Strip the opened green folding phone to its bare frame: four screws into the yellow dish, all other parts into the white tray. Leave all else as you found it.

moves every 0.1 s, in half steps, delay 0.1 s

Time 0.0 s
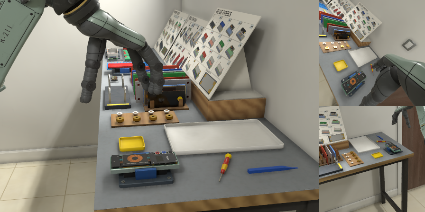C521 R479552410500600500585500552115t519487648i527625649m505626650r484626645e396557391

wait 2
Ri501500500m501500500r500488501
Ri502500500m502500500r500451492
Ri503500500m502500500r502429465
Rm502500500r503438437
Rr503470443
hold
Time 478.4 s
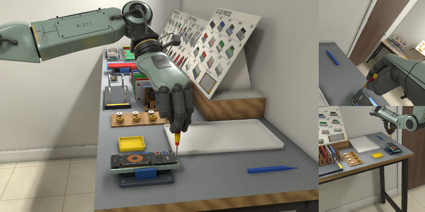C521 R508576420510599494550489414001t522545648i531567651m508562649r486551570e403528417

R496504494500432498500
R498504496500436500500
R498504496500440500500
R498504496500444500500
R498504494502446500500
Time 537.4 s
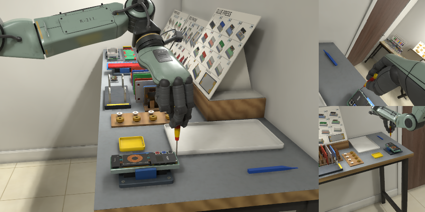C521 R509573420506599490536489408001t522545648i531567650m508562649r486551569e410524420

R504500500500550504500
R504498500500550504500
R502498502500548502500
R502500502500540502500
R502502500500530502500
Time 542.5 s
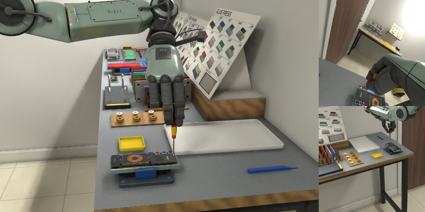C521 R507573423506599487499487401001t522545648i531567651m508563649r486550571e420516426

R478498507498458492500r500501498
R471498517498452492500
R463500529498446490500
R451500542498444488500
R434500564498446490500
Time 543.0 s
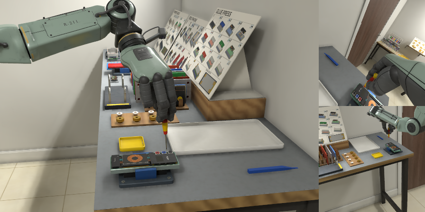C521 R500572427519598492542484410001t521545648i531567651m508563649r486551569e396531418

R423502579498450490500
R423504581500452490500
R431512574500458492500
R452526552500472496500
R471538535502486498500
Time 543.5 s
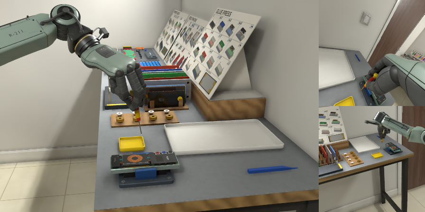C521 R481572447530595501576477439001t521545648i531567651m508563649r486551569e372538409

R483544521502494500500
R492538512t501504499i498495498
R496520506r500499501
R498506502r500499502
hold
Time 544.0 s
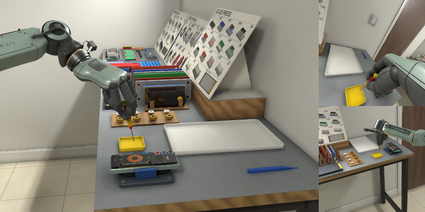C521 R477581453530595503579477444001t521545648i531567651m508563649r486551569e369538407

hold
hold
R508506502
R518512505
R520512505
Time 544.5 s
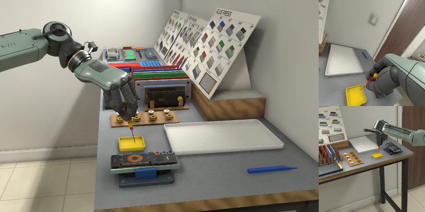C521 R478583453530595503579477444001t521544648i531567651m508563649r486550571e369538407

R520510505
R516506503
R512502500
R510500502
R508500502
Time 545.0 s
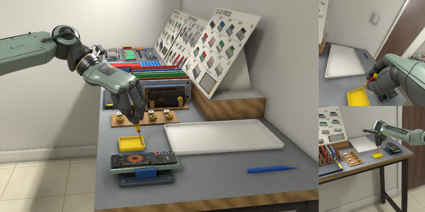C521 R482585454530595503579477444001t521544648i531567651m508563649r486550571e372538410

R506500500
R500498500
R490494496
R480488491
R470484487
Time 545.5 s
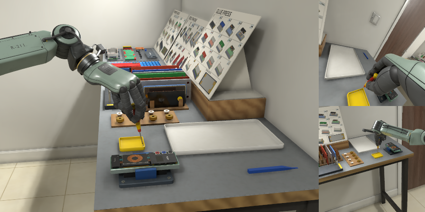C521 R482584453530595503579477444001t521544648i531567651m508563649r486550571e373538410

R469484483
R478492487
Rt501505499i499494498
Rt501504499
hold
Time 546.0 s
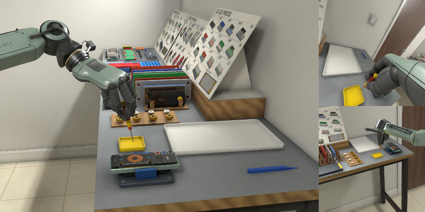C521 R477581451530595504579477444001t521545648i531567651m508563649r486550571e368538406

Rr500500501
R500498500
hold
hold
R506482496t500503499i499495498
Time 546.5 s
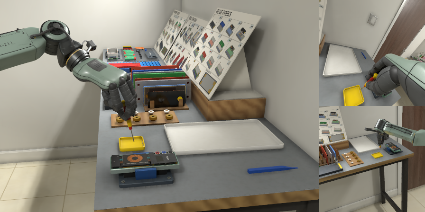C521 R477581451530595504579477444001t521545648i531567651m508563649r486550572e368538406

R512462490
R514456488r500500501
R512460490
R506474494
R502492498
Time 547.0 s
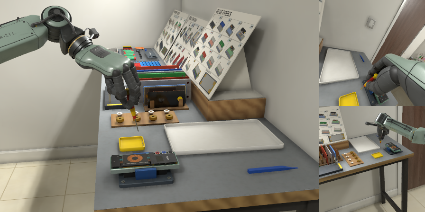C521 R480572448530595504579477444002t521544648i532567650m508563649r486550573e369538407

hold
hold
B501500500
B508500500
B520500500
B528500499
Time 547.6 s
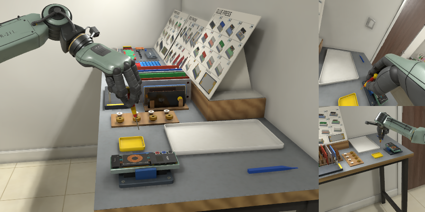C521 R480571449530595504579477444002t521544648i532567650m508563649r486550573e371538407

B526500498
B514500498
hold
hold
hold
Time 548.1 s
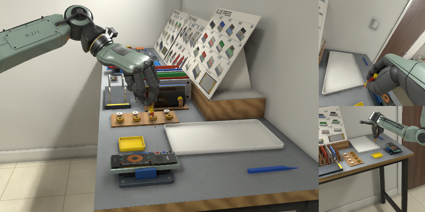C521 R491572455530595503579477444002t521544648i532567650m508563649r486550573e379538413

hold
hold
hold
hold
hold
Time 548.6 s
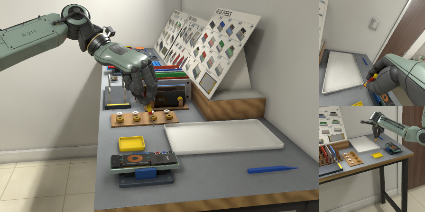C521 R490572454530595503579477444002t521544648i532567650m508563649r486550573e379538412

hold
hold
hold
Re502506502
Re502512502
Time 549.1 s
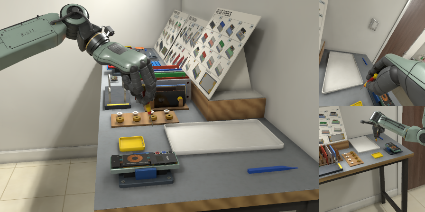C521 R489571454530595503579477444002t521544648i532567650m508563649r486550573e379538412

R498496500e502518502
Re504522504
Re506526504
Re506528504
Re508532506
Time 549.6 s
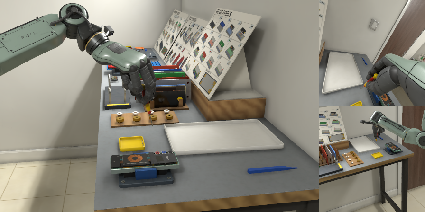C521 R489571454530595504579477444002t521544648i532567650m508563649r486550573e380543413

R500498498e508536506
Re510538508
Re512538508
Re512538510
Re514538510
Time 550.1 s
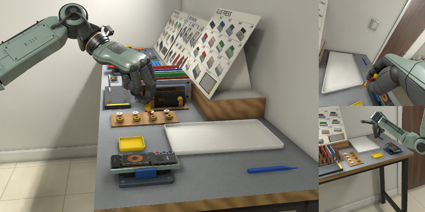C521 R489571454530595504579477444002t521544648i532567650m508563649r486550573e382553415

Re514538510
Re514538510
Re516538513
Re518538513
Re518538515
